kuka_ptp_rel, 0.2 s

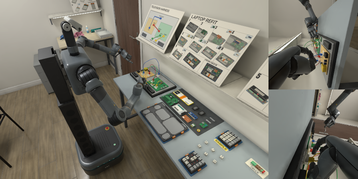R joints 12 46 -47 102 -39 0 15, 572 -65 50, 89 13 -43, -4 98 20, 11, tips 17 27 108, 26 66 110, 6 44 74, -13 40 66. L joints 41 84 -71 86 1 47 11, 605 296 117, 71 -32 -62, 25 95 -21, 0, tips 35 -77 94, 30 -110 120, 6 -40 65, -13 -38 59. Torso joints 632. Base. Camera -11 -1042 877, 33 71 -62, 89 -46 -6

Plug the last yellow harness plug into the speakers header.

R: PTP_REL {A1 -0.04, A2 0.19, A3 -0.06, A4 0.28, A5 0.00, A6 -0.15, A7 0.08}
R: GRIP(11.5)
R: SET_middle({middle_x 0.0, middle_y -0.2, middle_z 1.4})
